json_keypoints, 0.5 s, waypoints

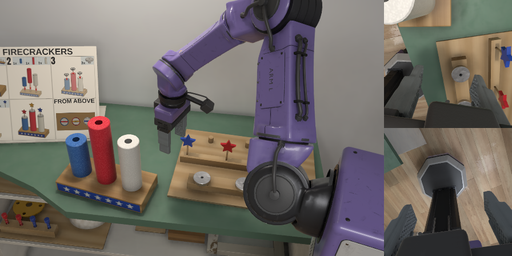R 325 -108 363, 0 0 -100, 0 -100 0, 94. L 340 544 191, 0 0 -100, 99 -13 0, 66. Base. Camera -399 226 894, 73 26 -64, 36 -93 3
{"right": {"points": [325.1, -108.3, 482.5, 325.0, -51.3, 362.5, 324.9, -165.3, 362.5]}, "left": {"points": [340.2, 543.2, 310.6, 382.8, 537.9, 190.6, 297.7, 549.5, 190.6]}, "base": [0.0, 0.0, 0.000]}

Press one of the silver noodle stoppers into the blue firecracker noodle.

{"right": {"points": [325.3, -108.3, 482.4, 325.1, -51.3, 362.4, 325.0, -165.3, 362.4]}, "left": {"points": [376.8, 469.3, 193.9, 419.2, 478.3, 74.0, 334.9, 461.6, 73.8]}, "base": [-0.1, 0.0, 0.000]}
